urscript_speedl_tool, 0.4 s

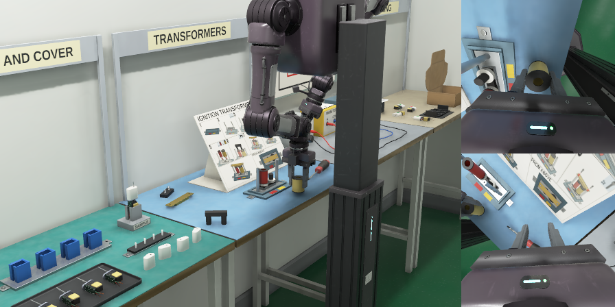R 262 612 2298, -41 91 -10, -22 0 97, 40. L 230 735 2046, 0 100 0, 79 0 -61, 44. Base. Camera 774, 0 29 96, 100 1 0

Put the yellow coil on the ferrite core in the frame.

speedl(in_tool([0.000, 0.000, 0.000, 0.00, 0.00, 0.00]), a=5) # right
rq_move(163) # right
speedl(in_tool([-0.012, -0.124, -0.129, 0.00, 0.00, 0.00]), a=5) # left
rq_move(176) # left
set_base([0.000, 0.000, 0.000])
